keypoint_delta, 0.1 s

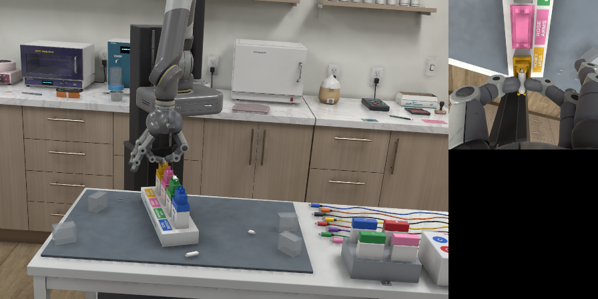R -159 543 1544, 0 100 1, -96 0 -27, 5, tips 0 -17 158, 30 95 177, 0 11 160, -30 95 177. Base. Camera 697, 2 30 95, 100 -6 0

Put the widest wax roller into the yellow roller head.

R500497500504500501496500499t500498500i500500500m500502500r500500500 B500500500
